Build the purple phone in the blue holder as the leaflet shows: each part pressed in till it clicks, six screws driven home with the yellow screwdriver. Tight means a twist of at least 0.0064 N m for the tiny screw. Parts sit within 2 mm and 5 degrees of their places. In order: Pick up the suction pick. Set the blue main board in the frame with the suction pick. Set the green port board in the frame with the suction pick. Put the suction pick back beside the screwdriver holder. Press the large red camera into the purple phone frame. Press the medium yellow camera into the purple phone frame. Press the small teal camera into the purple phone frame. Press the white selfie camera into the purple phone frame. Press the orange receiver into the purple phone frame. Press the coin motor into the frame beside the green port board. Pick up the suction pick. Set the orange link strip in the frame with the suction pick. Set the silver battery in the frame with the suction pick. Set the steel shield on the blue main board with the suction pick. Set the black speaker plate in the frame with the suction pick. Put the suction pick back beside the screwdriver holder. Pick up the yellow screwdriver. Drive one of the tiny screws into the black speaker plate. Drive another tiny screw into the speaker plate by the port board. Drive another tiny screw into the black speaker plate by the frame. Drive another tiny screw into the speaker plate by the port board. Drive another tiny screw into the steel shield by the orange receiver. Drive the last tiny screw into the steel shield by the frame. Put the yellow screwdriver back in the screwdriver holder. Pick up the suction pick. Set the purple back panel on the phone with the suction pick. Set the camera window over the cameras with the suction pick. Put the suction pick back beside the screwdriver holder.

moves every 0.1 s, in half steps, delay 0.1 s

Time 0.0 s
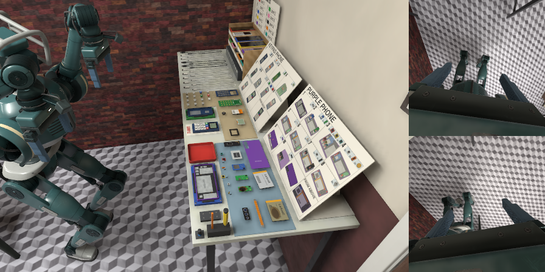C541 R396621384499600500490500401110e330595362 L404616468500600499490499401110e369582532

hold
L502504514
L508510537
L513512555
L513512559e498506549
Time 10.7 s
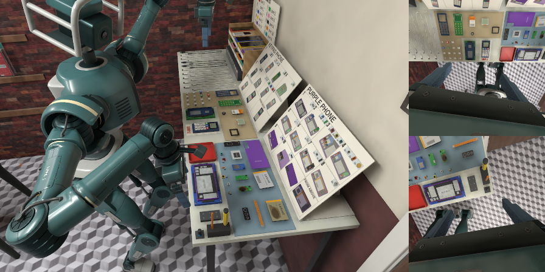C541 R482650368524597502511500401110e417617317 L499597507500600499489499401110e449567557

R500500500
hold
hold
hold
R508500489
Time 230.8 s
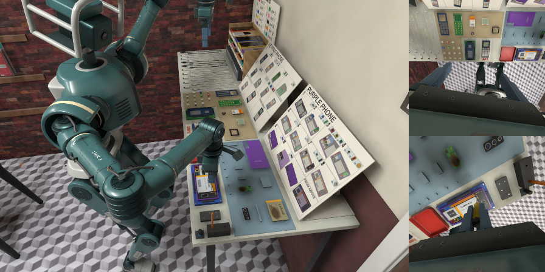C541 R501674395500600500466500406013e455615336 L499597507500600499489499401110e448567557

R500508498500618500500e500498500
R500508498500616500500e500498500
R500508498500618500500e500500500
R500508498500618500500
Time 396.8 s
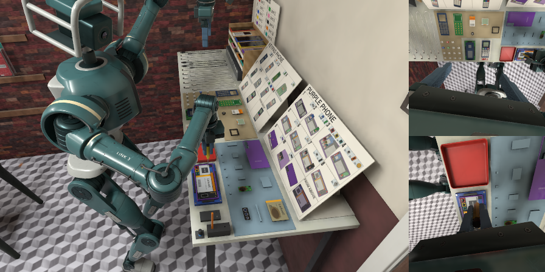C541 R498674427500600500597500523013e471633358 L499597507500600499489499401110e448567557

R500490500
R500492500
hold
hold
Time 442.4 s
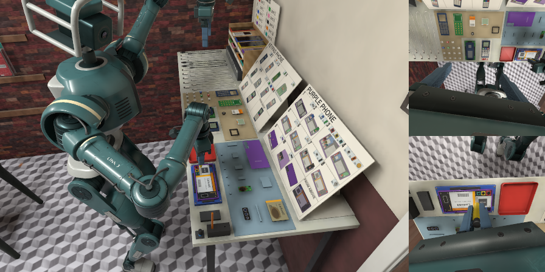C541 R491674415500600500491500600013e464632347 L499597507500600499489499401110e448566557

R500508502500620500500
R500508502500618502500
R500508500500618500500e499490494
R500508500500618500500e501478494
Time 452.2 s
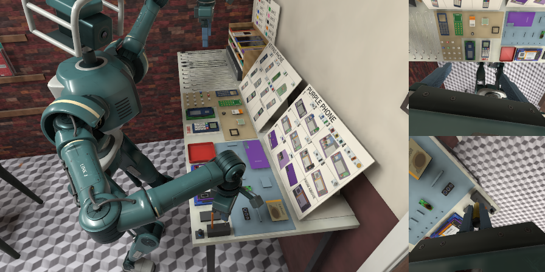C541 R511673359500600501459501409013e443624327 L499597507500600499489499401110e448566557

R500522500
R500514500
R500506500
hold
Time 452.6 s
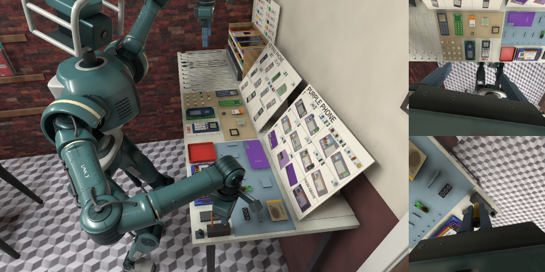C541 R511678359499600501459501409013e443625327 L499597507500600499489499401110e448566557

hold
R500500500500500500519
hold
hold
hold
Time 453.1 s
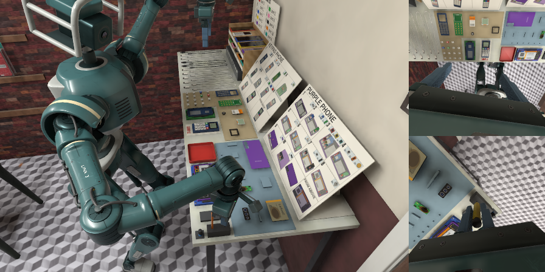C541 R511678359499600501459500409028e443625327 L499597507500600499489499401110e448566557

hold
hold
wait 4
R500472500
R500442500
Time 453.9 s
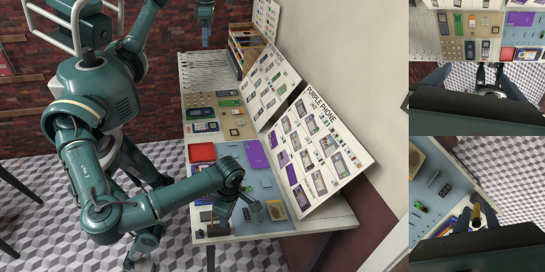C541 R511676359500600501459501409032e443625327 L499597506500600499489499401110e448566557

R500428500
R496434503
R483460511499490496500
R463486520500480490500
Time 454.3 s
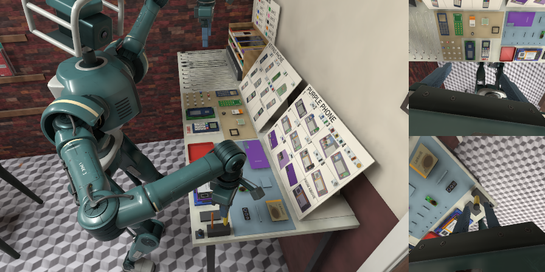C541 R511663359500600501459501409032e444621327 L499597507500600499489499401110e448566557

R431498537500474488500
R410500543500470486494
R423504502500468486500
R452514455500468486500
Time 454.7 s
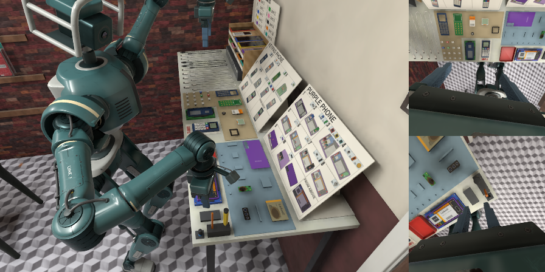C541 R496663366510599501479503402032e433621322 L499597507500600499489499401110e448566557

R481554446498468486500
R497590466496468486500
R502586486494472487500
R499558494496476486500
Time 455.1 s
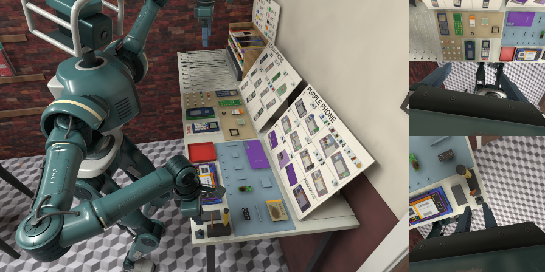C541 R492676357519598503502502400026e418622318 L499597506500600499489499401110e448566557

R498528500497486492500
hold
R502500502500500500500
hold
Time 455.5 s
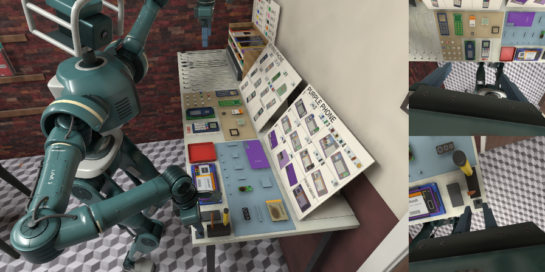C541 R492681357524597503511500401026e415623317 L499597507500600499489499401110e448566557

R500500500
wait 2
R500510498
R500522498
R500540498
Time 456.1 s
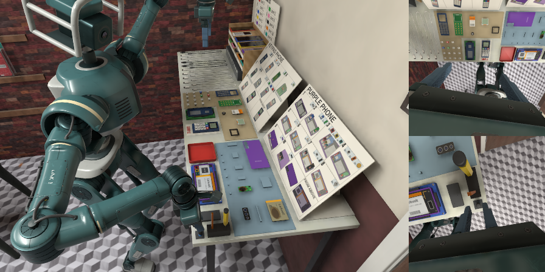C541 R492682357524597503511500401026e415623317 L499597507500600499489499401110e448566557

R502548500
R500544500
R500528500
R500516498
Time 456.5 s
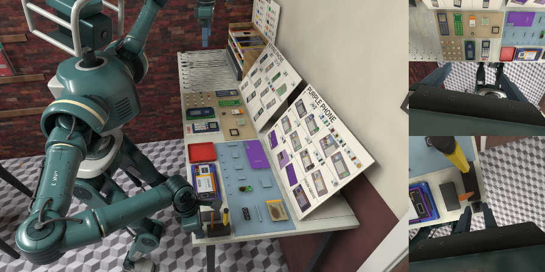C541 R492690357523597503511500401026e416625317 L499597507500600499489499401110e448566557

hold
hold
R498500502500500500474
hold
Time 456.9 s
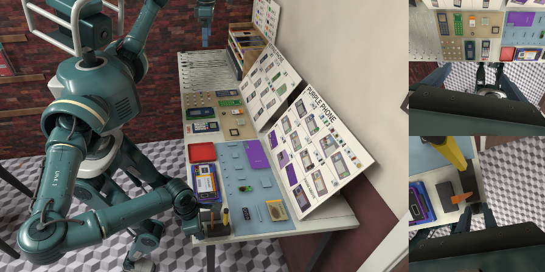C541 R492692357524597503511500401026e416626317 L499597507500600499489499401110e448566557

R500500500
hold
hold
hold
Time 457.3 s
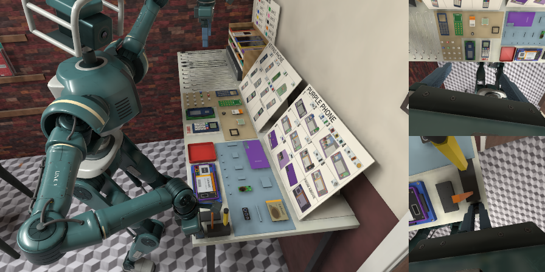C541 R492692357524597503510500401011e416626317 L499597507500600499489499401110e448566557

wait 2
R500492500
R500482500
R500474502
R498470511
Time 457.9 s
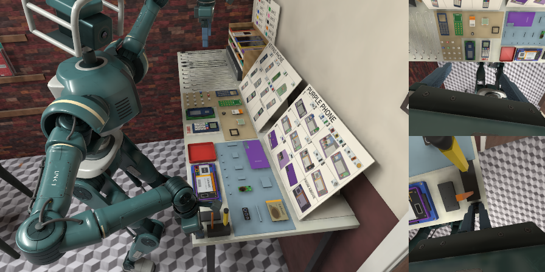C541 R492690357524597503511500401011e415625317 L499597507500600499489499401110e448566557

R490468542e512490500
R488472577
R512484601
R542496611
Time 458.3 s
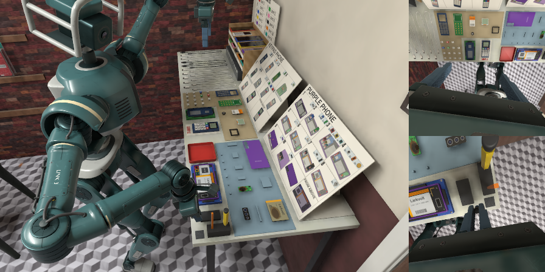C541 R490684368524597503510500401011e419624318 L499597507500600499489499401110e448566557

R566500609
R577500603
R581500605
R583500604
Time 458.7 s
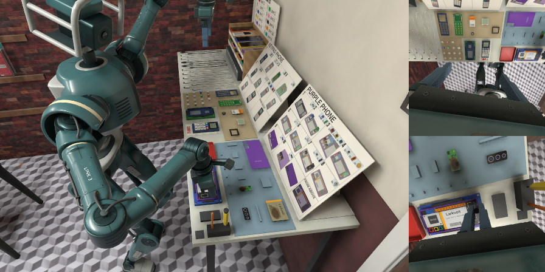C541 R507684394523597503510500401011e449631332 L499597506500600499489499401110e448566557

R583500600
R583500602
R583500602
R585500602
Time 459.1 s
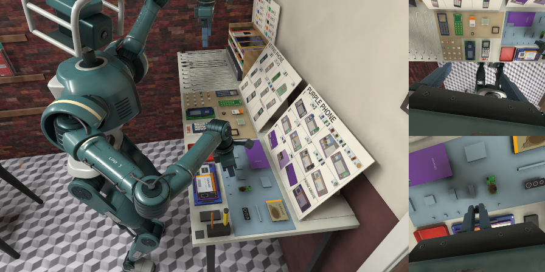C541 R522684413523597503510500401011e464633347 L499597506500600499489499401110e448566557

R585500600
R582500598
R576502593
R567504578
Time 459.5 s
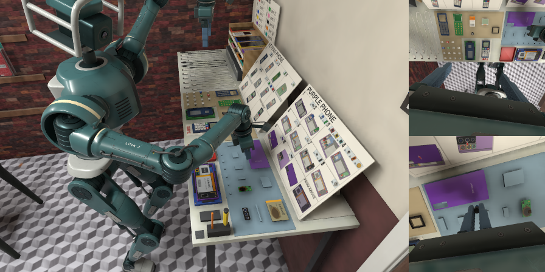C541 R542684437523597503510500401011e479631380 L499597507500600499489499401110e448566557

R547510551
R527516528
R511514508
hold
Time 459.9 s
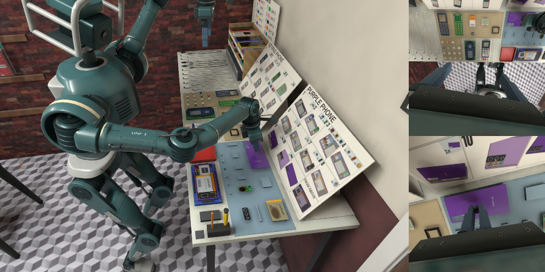C541 R548686444523597503510500401011e480631392 L499597507500600499489499401110e448566557

hold
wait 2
R500510502
R501516506
R501518506
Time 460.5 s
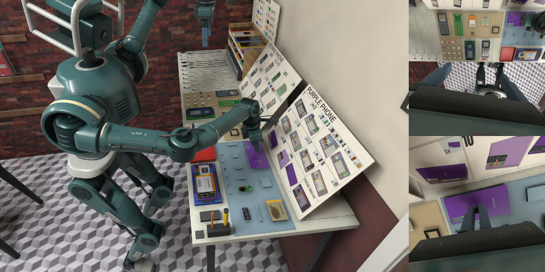C541 R548687444524597503510501401011e480631392 L499597507500600499489499401110e448566557

R500512502
R500510500
R500508500
R500508500
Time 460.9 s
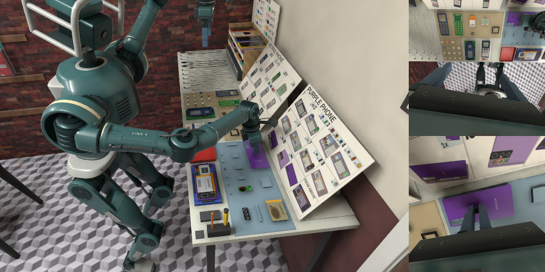C541 R549690445524597503510501401011e480633393 L499597507500600499489499401110e448566557

R500506500
R500496500
R498486500
R495476497
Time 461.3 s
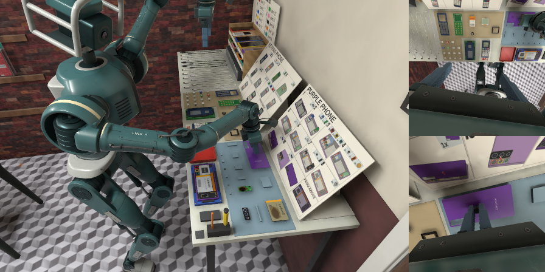C541 R548689445524597503510500401011e480632393 L499597507500600499489499401110e448567557

R488472490
R466478475
R440484457
R415492439
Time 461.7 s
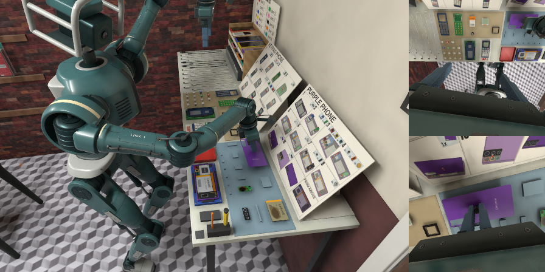C541 R541684440524597503511500401011e479631381 L499597507500600499489499401110e448567557

R402498429
R393500424
R393500424
R392502422
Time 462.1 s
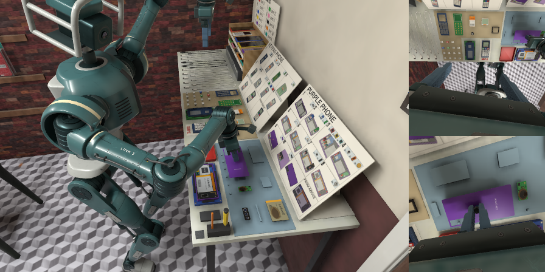C541 R523684427525597503511500401011e474632363 L499597507500600499489499401110e448567557

R395502424
R404504432
R421506446
R448510464
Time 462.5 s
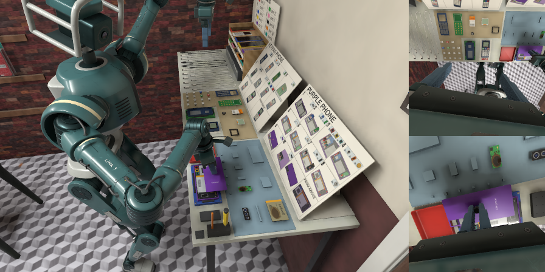C541 R502684412524597503511500401011e461632343 L499597506500600499489499401110e448567557

R470510478
R486508490
hold
hold
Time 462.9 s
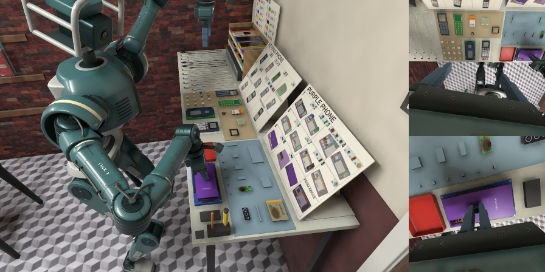C541 R496686408524597503510500401011e454633337 L499597507500600499489499401110e448566557

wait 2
R500504500
R500506500
R500508500
R500506500
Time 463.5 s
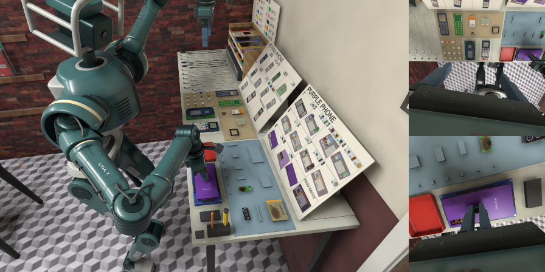C541 R496687408524597503510500401011e454633337 L499597507500600499489499401110e448566557

R500506500
R500506500
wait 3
R502500500
R502496502
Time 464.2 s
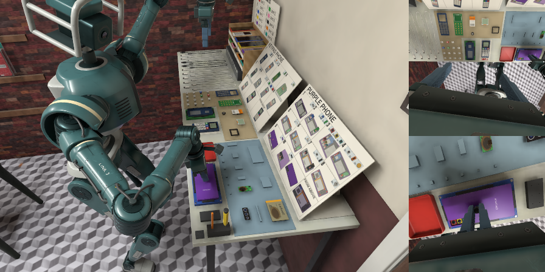C541 R496687408524597503511500401011e454633337 L499597507500600499489499401110e448566557

hold
R502500500
R502504500
R502506500
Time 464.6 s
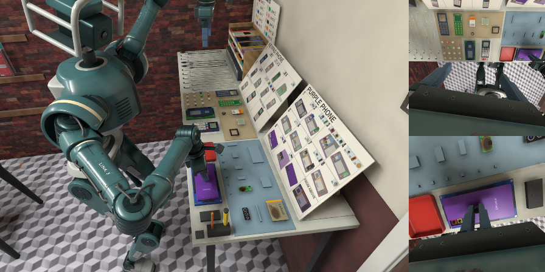C541 R496687408523597503511500401011e455633337 L499597507500600499489499401110e448566557

hold
hold
hold
R502508500514500502500
R502510498529500502500
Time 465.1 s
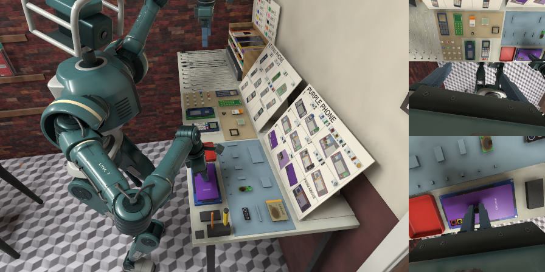C541 R496687408523597506511504401011e453634336 L499597507500600499489499401110e448566557

R501510496539500504500
R501512496541500506500
R501518496529500504500
R502522498
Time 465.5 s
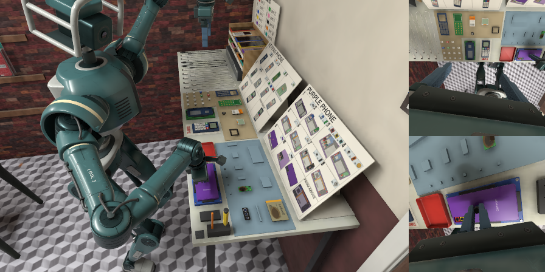C541 R496687407521593530511528405011e444634330 L499597507500600499489499401110e448566557

R502524498
hold
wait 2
R500518498
R500516498
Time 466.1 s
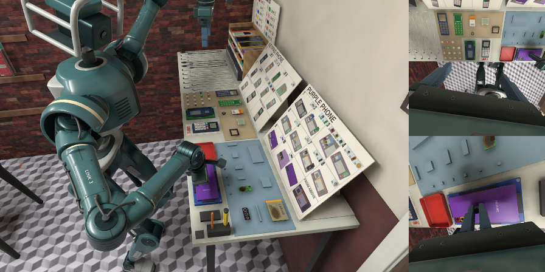C541 R497688407522592532511530405011e442635328 L499597507500600499489499401110e448567557

hold
hold
R498504498
R498492498
R498480500494500501500
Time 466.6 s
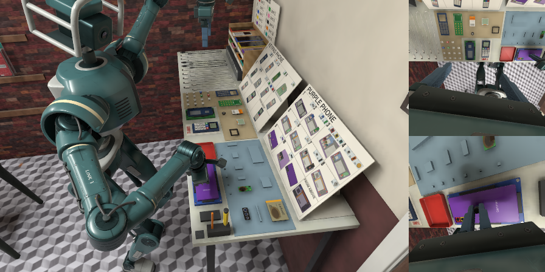C541 R497687407521593532511530405011e442635328 L499597507500600499489499401110e448567557

R502468500490500500500
R509452493488500498500
R523440480486500498500
R549456452486500498500
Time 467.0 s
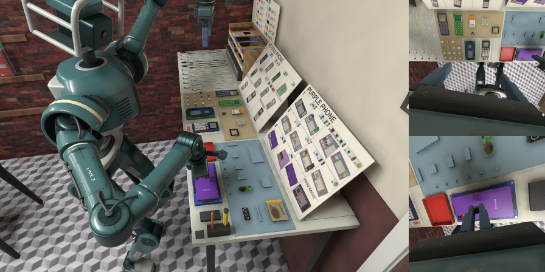C541 R499677405522595523511521403011e446630330 L499597507500600499489499401110e448566557

R575482423486500500500
R589496409486500500500
R592500406486500498500
R592502406483500497500
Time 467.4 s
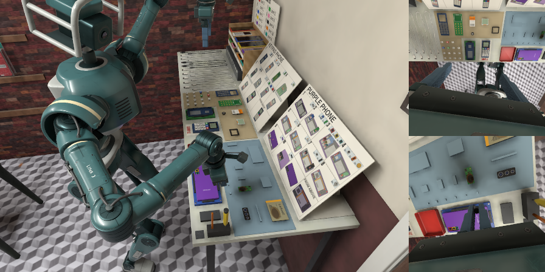C541 R516675387522597514511512401011e448628331 L499597506500600499489499401110e448566557

R584510416483500497500
R561534438486502498500
R535556464488500498500
R514556486
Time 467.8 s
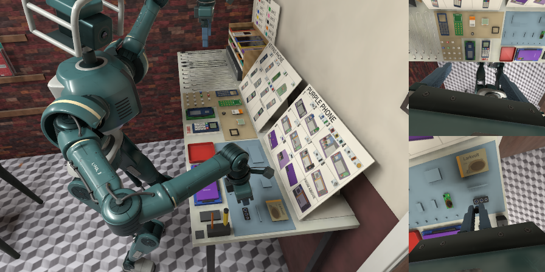C541 R529679375522597505510503401011e452628333 L499597507500600499489499401110e448566557

R504540497
hold
R498506500
hold
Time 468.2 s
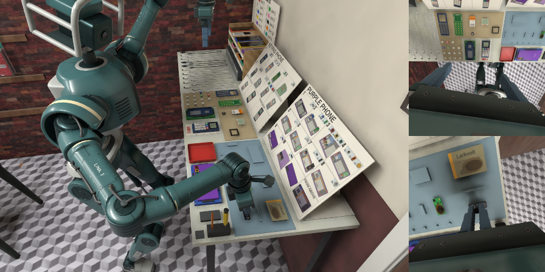C541 R530686374523597503511500401011e452631334 L499597507500600499489499401110e448566557

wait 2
R500508502500502500500
R503516504
R502518502
R500512500
